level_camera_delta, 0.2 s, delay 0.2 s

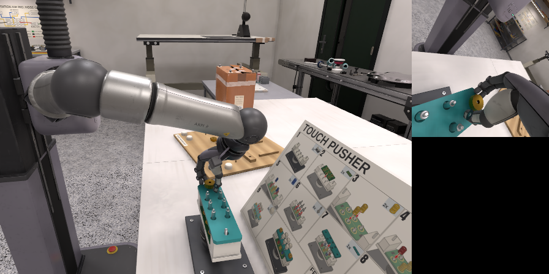R 14 356 543, 0 100 0, -64 0 77, 32, tips 12 17 105, 20 62 105, 5 62 105, -8 34 55. Base. Camera 1220, 1 39 92, 100 -2 0

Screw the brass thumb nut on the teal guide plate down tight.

R500500502500418500501t500500500m500499500r500500500 B500500500
